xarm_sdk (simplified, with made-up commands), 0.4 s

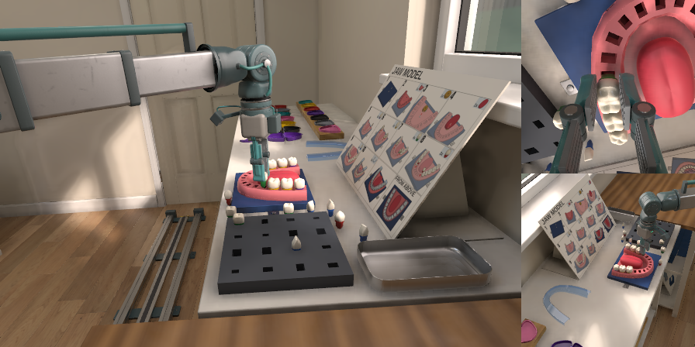R 469 -568 74, 0 -1 -100, 94 -33 0, 19. Base. Camera -227 -573 338, 93 1 -36, -1 -100 -6
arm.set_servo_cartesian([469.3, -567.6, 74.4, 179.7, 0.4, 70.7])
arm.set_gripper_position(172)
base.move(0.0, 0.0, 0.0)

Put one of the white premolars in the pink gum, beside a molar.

arm.set_servo_cartesian([469.2, -567.6, 62.0, 179.9, 0.8, 71.0])
arm.set_gripper_position(0)
